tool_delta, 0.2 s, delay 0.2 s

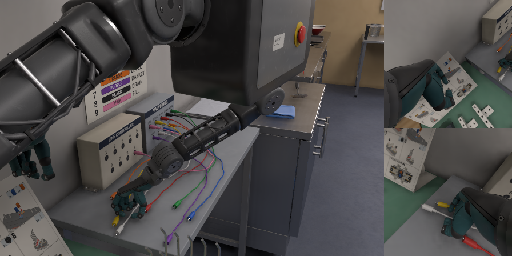R -190 666 894, -8 95 -29, -96 0 27, 8, tips 17 30 107, 18 64 108, 6 43 74, -10 40 66. L -324 406 675, 18 98 -11, 82 -21 -54, 8, tips 17 -30 107, 18 -64 108, 6 -44 74, -10 -40 66. Base. Camera 672, 0 39 92, 100 0 0

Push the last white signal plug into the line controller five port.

R513499510500500500501t500501500i500500500m500500501r500500500 L500500500500500500501t500501500i500500500m500500500r500500500
